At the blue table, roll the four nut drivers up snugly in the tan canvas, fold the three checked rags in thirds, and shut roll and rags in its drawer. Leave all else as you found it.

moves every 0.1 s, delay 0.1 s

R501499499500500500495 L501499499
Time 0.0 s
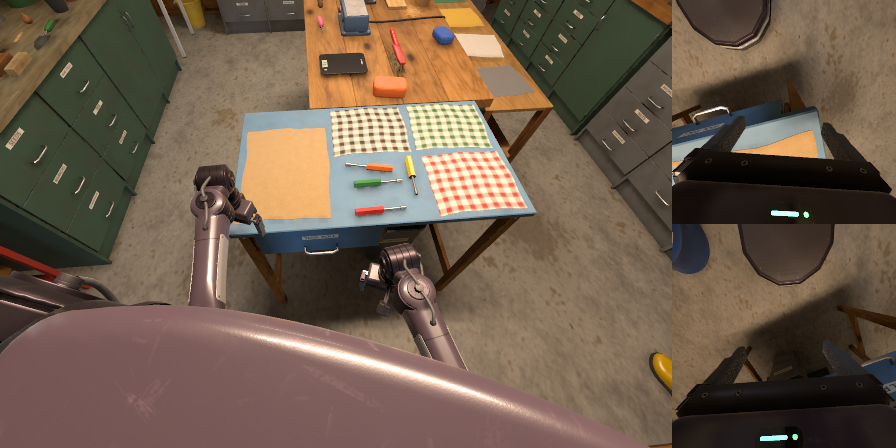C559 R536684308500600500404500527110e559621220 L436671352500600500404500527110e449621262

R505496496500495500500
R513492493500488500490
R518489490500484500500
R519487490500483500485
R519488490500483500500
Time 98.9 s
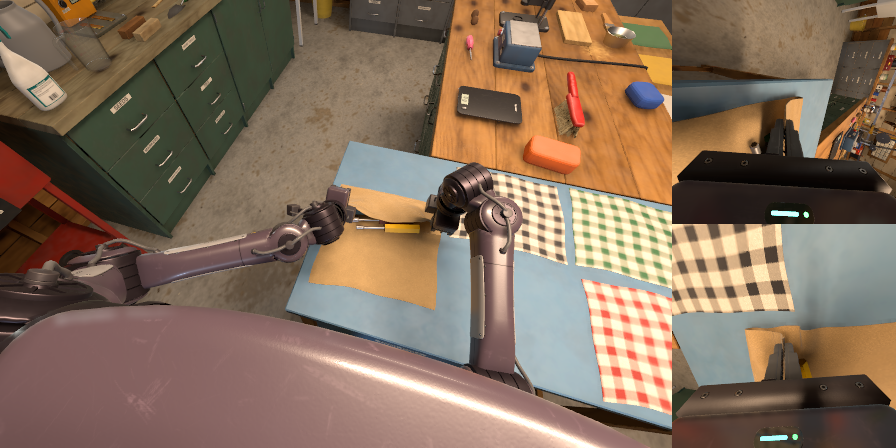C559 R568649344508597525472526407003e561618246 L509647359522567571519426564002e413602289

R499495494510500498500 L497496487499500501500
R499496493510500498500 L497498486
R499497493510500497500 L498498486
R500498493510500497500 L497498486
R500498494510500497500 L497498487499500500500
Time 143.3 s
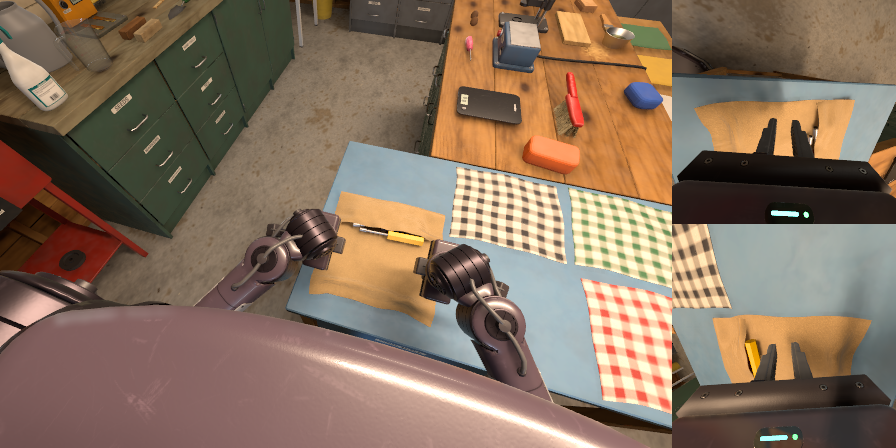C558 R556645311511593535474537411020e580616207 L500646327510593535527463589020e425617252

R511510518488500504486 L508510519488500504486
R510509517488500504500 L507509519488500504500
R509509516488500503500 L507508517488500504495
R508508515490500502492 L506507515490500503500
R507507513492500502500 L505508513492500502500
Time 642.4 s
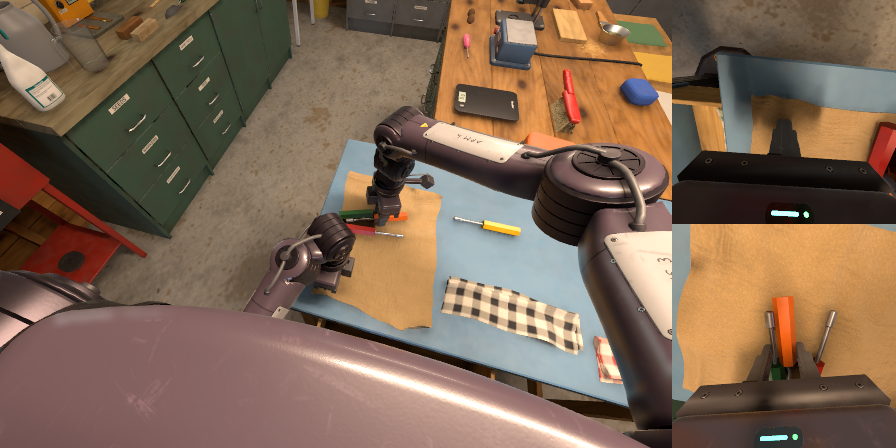C559 R533656352500600500508500400034e573558296 L501657308500600500527500596000e449620238

R501495499500502500500
R501494500500502500500
R502495499500503500500
R503496498500505500500
R505498497500507500500
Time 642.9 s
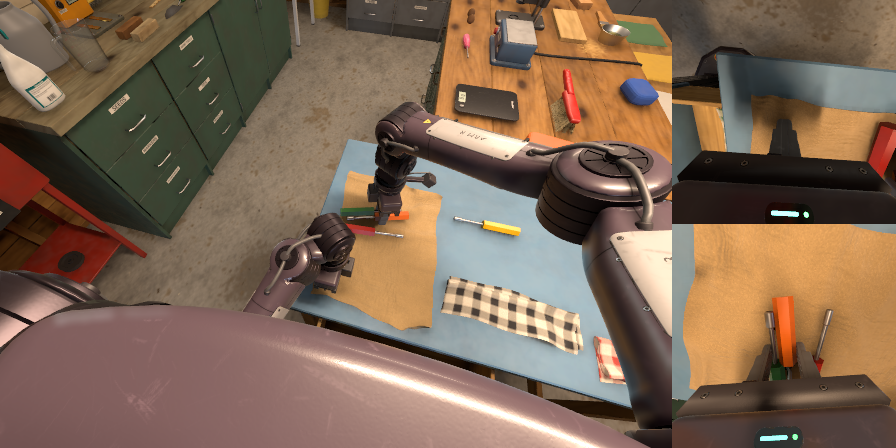C559 R534654352500600500503500400034e574557296 L501657308500600500527500596000e449620238

R507499496500508500500
R507499496500508500500
R507499496500508500500
R507500496500508500500
R506499496500508500500
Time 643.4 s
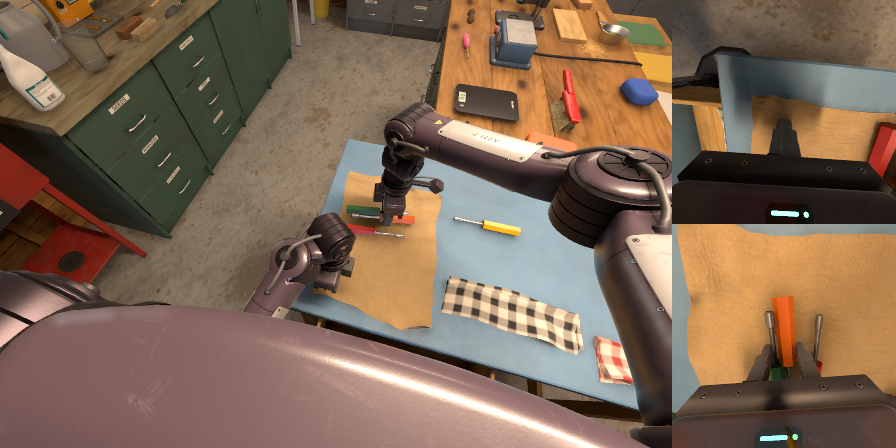C559 R537653350500600500490500401034e578557295 L501657308500600500527500596000e449620238

R506499496500509500500
R507499496500509500500
R507499496500508500500
R506500497500507500500
R505500497500506500500
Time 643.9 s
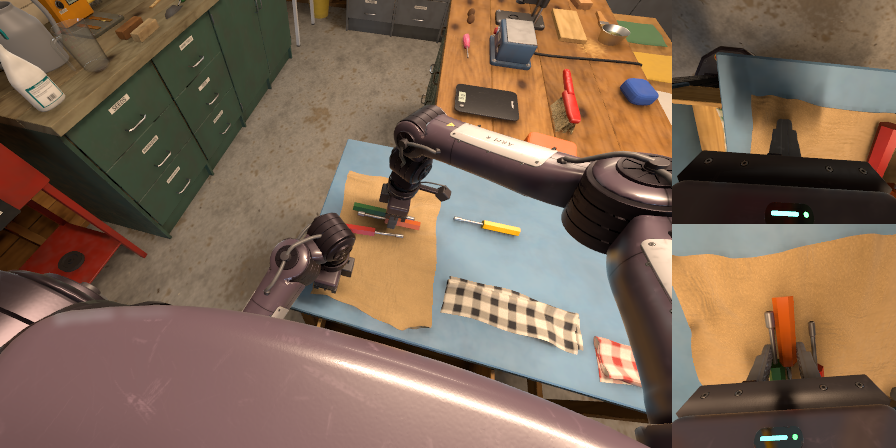C558 R542653348500600500472500404034e582558293 L501657308500600500527500596000e449620238

R502501498500504500500
R501503499
R500504499
R500503499
hold
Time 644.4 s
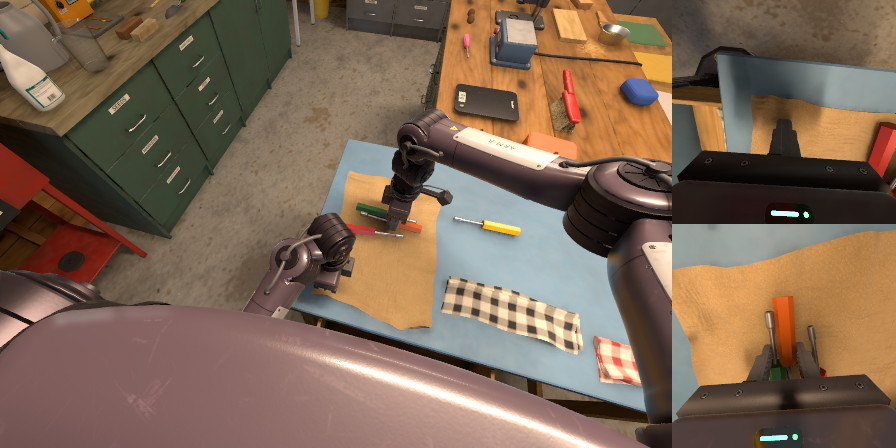C559 R543655348500600500467500405034e583560293 L501657308500600500527500596000e449620238

hold
R499499499
hold
hold
hold
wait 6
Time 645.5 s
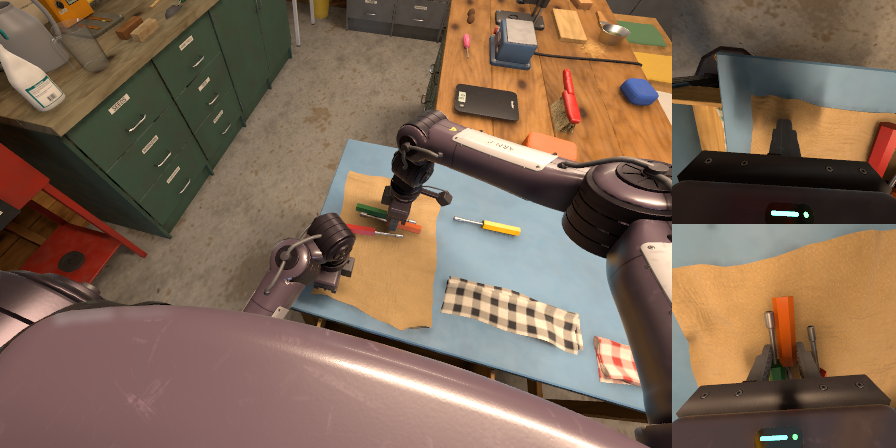C558 R543655348500600500468500405034e583560293 L501657308500600500527500596000e449620238

hold
hold
hold
hold
hold
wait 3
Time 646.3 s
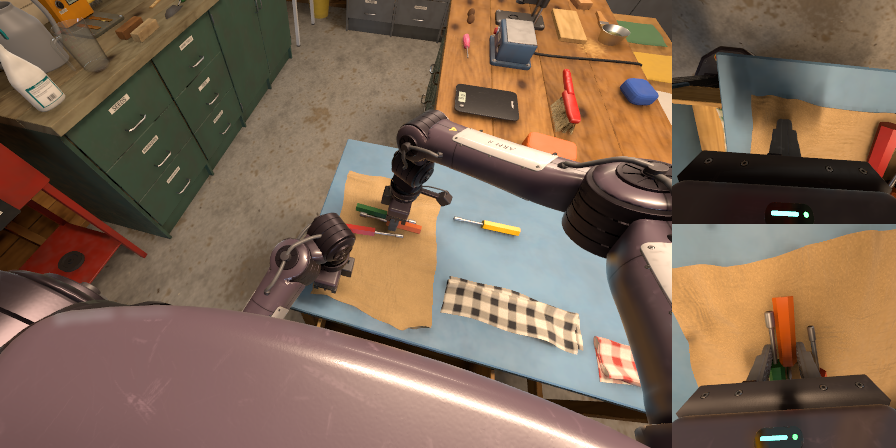C558 R543655348500600500468500405034e583560293 L501657308500600500527500596000e449620238

hold
hold
hold
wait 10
R500500499500500500510
R500500499500500500506
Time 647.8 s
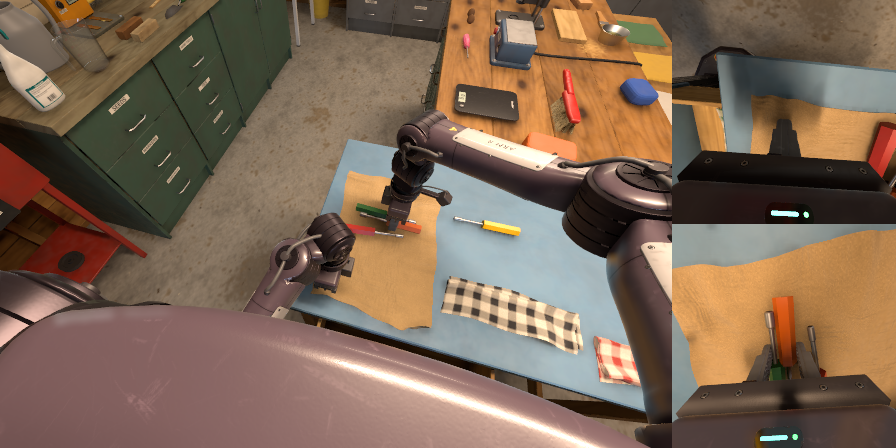C558 R543655348500600500468500405034e583560293 L501657308500600500527500596000e449620238

hold
hold
hold
hold
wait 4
R500493500 L499501499
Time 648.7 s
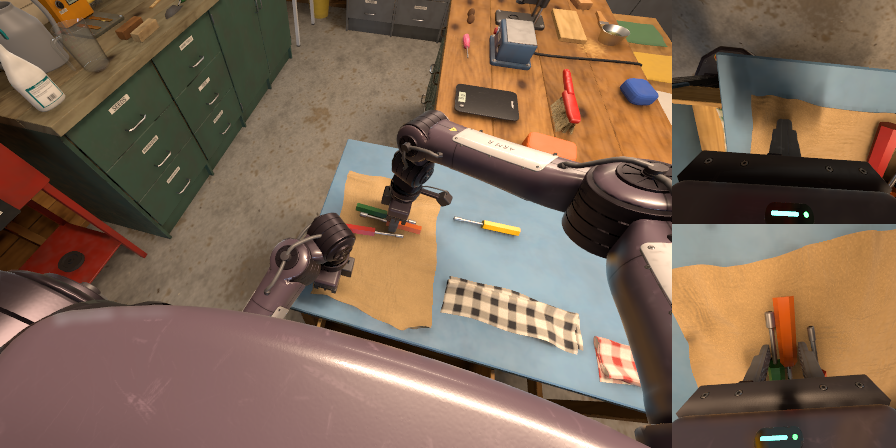C558 R543656348500600500468500405040e583560293 L501657308500600500527500596000e449620238

R500486500 L500498499
R500484499e502486501 L500495500
R501485498e501482502 L500492500500500500510
R507485498e505482499 L501491501500500500506
R514487498500500500503e508482497 L502491504500500500510
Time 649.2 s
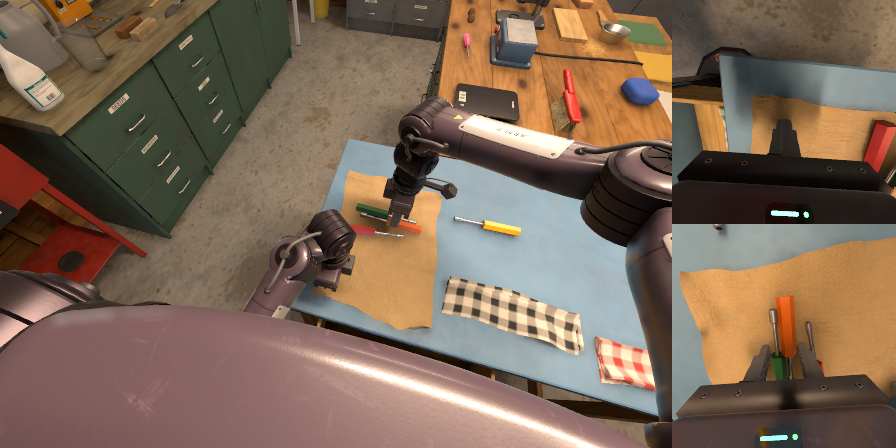C559 R543648348500600500468500405040e585554293 L501654308500600500527500596000e450620237

R524490498500499501500e515486494 L505491509
R533494498500498500505 L506492512500499500515
R536496498 L507492513500498500500
R536496498500499500500 L507491513500498500507
R536495498500498500500 L506492513
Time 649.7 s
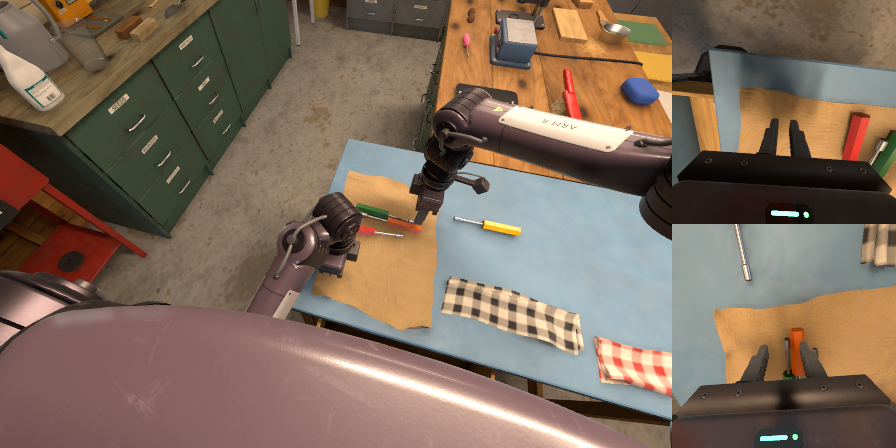C559 R557644347500600500469500405045e593547289 L504650314500600500526500597015e455620243

R535495498500498500503 L506493513501499500506
R535495498 L506493513501498500500
R536496498500499500500 L507494514500498500505
R536498497 L510495516
R535500497e511496493 L512495519500499499505
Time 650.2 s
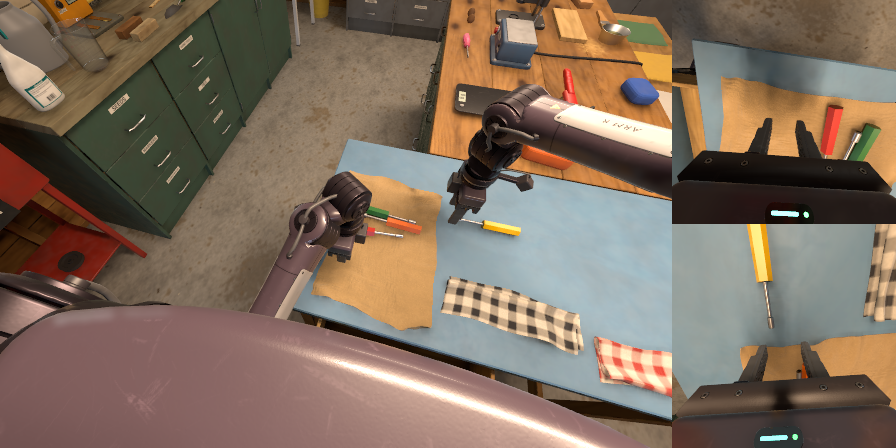C559 R579642346499600500472500404048e603545283 L508646323500600500523500597033e461621251

R535501497 L513496522500498499500e508497527
R535500496500500499503 L514498523500498500505e504497531
R534501495 L514500524501498500500
R534503496 L514500524501498500503
R528506496 L512503519500498500500
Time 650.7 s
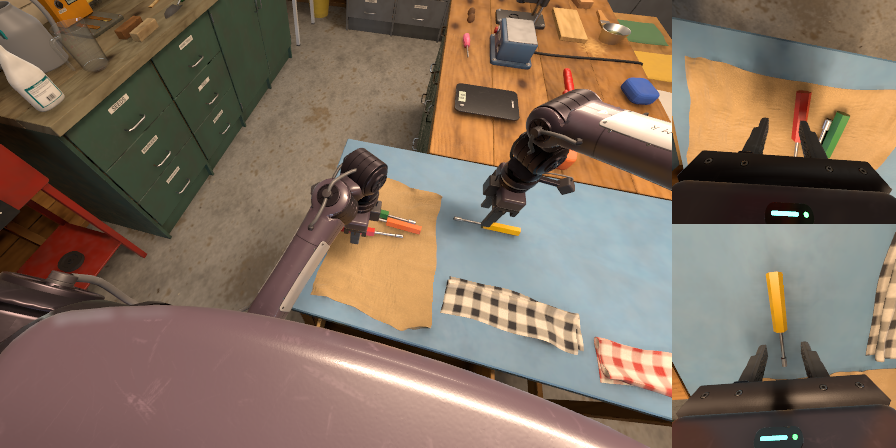C559 R599643345500600500472500404048e609544277 L517645335500600500519500598046e465619265

R519508496500500500500 L508507513e501496516
R509510498 L503509506501499499500e496499510
R501509499 L499510501e496500504
R498505499 L498507499
hold
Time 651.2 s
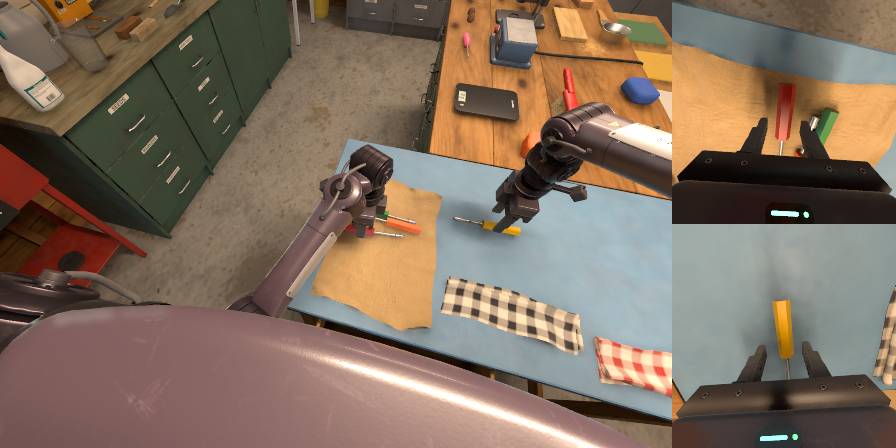C559 R607648344500600500472500404051e611547276 L520649341500600500517500599046e466618271

hold
hold
hold
hold
R497498499 L498499500
hold
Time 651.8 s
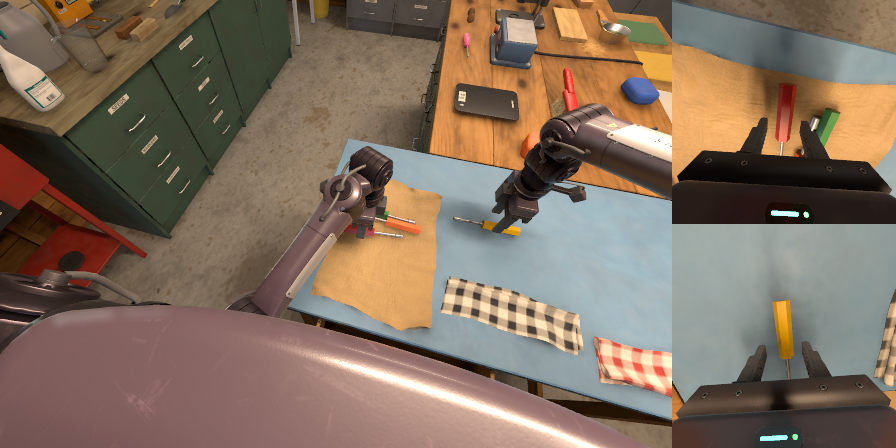C559 R607649344500600500472500404051e610547276 L520650341500600500517500598046e465618271

hold
L499500500
hold
R499500498500500500497
R499503498 L499503499
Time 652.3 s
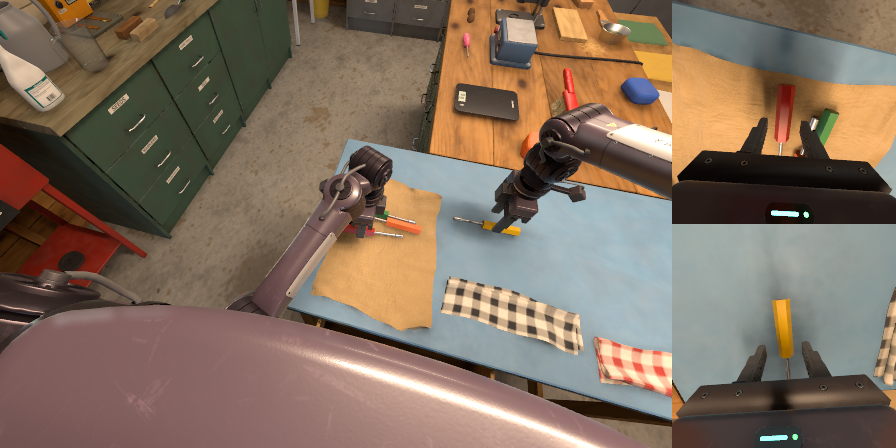C559 R607648344500600500472500404051e610547276 L520650341500600500517500598046e466618271

R500506498 L500506499500500500497
R501507498 L500507499
R502507499500499500494 L500507500
R501507499 L500507500
R501507498 L500507500
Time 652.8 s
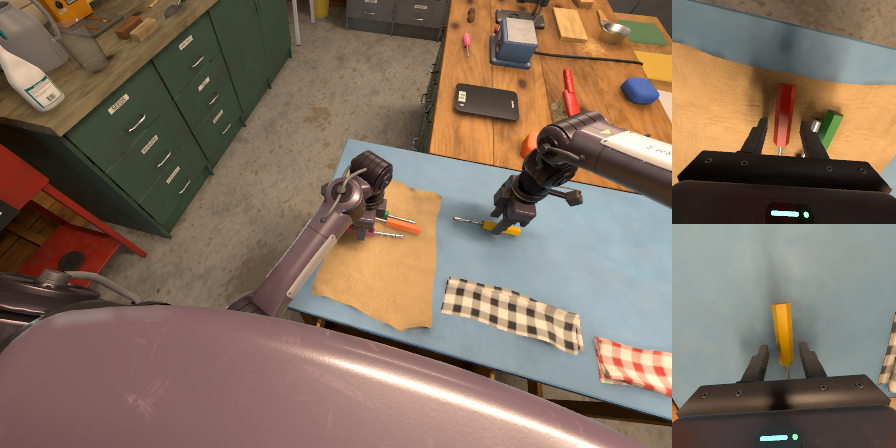C559 R608652344499600500473500404044e610549277 L520653341500600500517500598045e465618271

R502507497 L500508499
R501506498 L501507499
R500503498
L499501500500500500497
L499501500500500500496
